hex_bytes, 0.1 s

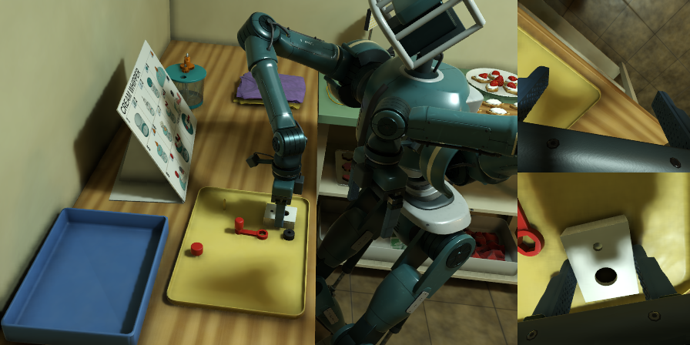R 112 873 1073, 0 100 -1, 16 1 99, 57. L 259 668 841, 0 100 0, 40 0 -92, 110. Base. Camera 1758, 4 57 82, 100 -7 0

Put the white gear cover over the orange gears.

8007FF768800800800919800800800800800800000800800800
